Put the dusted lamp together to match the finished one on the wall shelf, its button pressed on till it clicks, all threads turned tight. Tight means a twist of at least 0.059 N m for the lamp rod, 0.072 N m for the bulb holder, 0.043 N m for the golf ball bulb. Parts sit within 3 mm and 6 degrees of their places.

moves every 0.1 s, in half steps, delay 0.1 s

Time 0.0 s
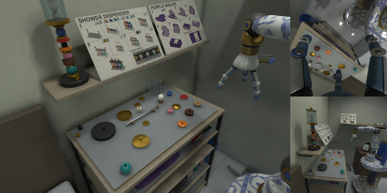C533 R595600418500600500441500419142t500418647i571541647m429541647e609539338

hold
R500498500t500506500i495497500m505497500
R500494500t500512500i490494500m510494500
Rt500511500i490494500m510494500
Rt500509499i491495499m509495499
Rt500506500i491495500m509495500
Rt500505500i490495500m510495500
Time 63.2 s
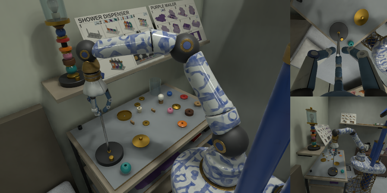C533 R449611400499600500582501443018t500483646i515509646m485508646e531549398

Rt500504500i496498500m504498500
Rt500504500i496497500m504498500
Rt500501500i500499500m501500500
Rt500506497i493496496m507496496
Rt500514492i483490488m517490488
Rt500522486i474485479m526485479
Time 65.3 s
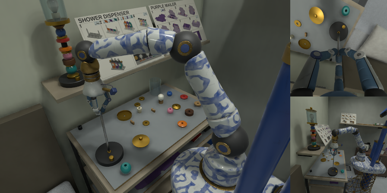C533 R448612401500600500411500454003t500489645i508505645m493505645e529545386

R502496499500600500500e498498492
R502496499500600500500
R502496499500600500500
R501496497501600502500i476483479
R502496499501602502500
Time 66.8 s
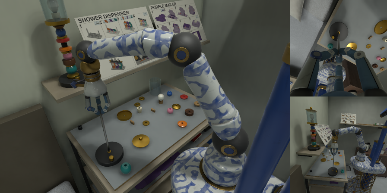C533 R449612401500600499576500565003t500489645i509504645m493505644e526543376

R502496499500600500500
R502496499501600502500
R500496500501576502500
R500496500500536500500
Rt500522486m522482480
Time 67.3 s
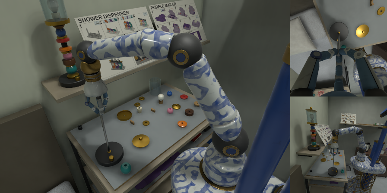C533 R449612400499600500599501489003t500489645i509504645m494505644e525543372

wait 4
R502492499
hold
hold
Rt500517490i480489485m517487486
Rt500506497i493496496m506495496
Rt500499500i501500500m499500500
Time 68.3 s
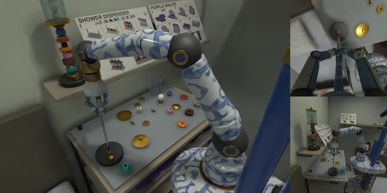C533 R449612400500600499599500488004t500489645i509504645m493505645e525543372

Rt500499500i501500500m499500500
Rt500499499i501501499m499501499
R501498502t500498499i501501499m499501499
hold
hold
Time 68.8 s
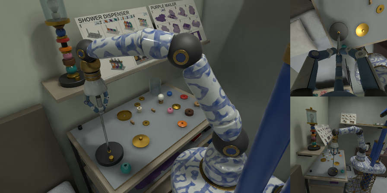C533 R449611400499600500599501488010t500486645i512505645m491507645e525542372

R500500500500494500500t500501500
R500500500500458500500
R500500500502420499500t500499501i501501501m497501501
R501500502502402499500t500498501i502502501m496502501
R501500502500400500500t500498501i502502501m496501501
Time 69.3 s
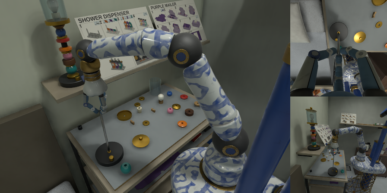C533 R449611401500600500596500529012t500485645i513506645m489507645e525543373

R501500502499400498500t500498501i502502501m497501501
R498500501500400500500
R498500501500400500500i501501501e504502519
R501498502500400500500m499500501
R500498500500400500500
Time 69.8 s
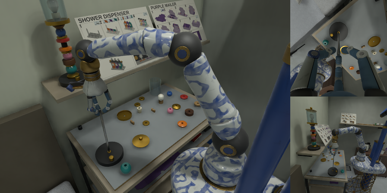C533 R449611401500600500530500595018t500483646i515508646m486508646e526543377

R499500498500400500500
R500500500499400498500
R498500501499400498500
R497500499500400500500
R500500500500400500500
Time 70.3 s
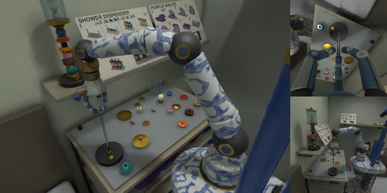C533 R448611401500600500439500579018t500483647i515509647m485508647e527544381

R502500499500398500500
R500500500500400500500
R499498498500400500500
R499498498502400499500
R502500499502400499500
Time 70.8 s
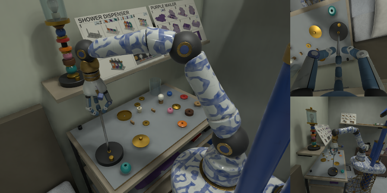C533 R448611400500600500400500495018t500483647i515509647m485508647e528544384

R502500499500400500500e506506522
R502500499499400498500
R500500500499400498500
R500500500500400500500
R502500499500400500500
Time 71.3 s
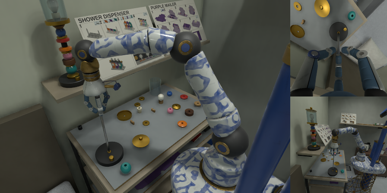C533 R448611400500600500448500415018t500483647i515509647m485508647e529546389

R502500499500400500500
R500500500500400500500
R502500499500400500500
R503500501500400500500
R501500502500400500500
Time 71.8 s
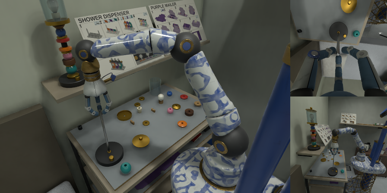C533 R449611400500600500540500408018t500483647i515509647m485508647e530547394

R500498500500406500500
R500500500500442500500
R501500502
R500500500500498500500
Rt500503500i497499500m503499500
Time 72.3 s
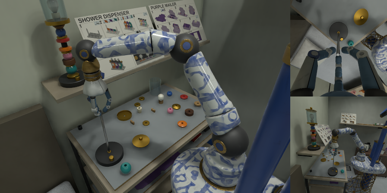C533 R449611400500600500582500443018t500483647i515509647m485508647e530549398

Rt500505500i495498500m505498500
Rt500505500i495497500m505497500
Rt500505500i495497500m505497500
Rt500505497i493496496m507496496
Rt500512492i485491489m515491489
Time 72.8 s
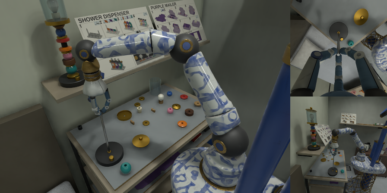C533 R449611400500600500582500443007t500488647i510506647m490506647e530549398

Rt500516490i481489485m519489485
Rt500517490i480488485m520488485
R502496499501506502500t500521487i476485480m524486480
R502496499501542502500t500522486i475485479m525486479
R500496500500582500500m525485479
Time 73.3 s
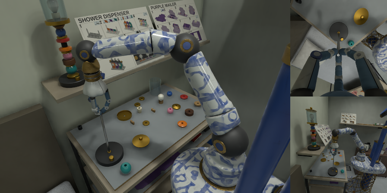C533 R449612400499600500578500438004t500489645i508505645m492505645e531549397

R500496500500598500500i475485479e496492486
R500496500500600500500
R500496500500600500500
R502496499500600500500
R502496499500600500500
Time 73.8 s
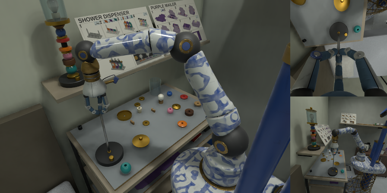C533 R448612400500600500496500400003t500489645i508505645m493505645e530547393

R500496500500600500500
R500496500501602502500
R502496499501602502500
R502496499498600501500
R500496500498600501500
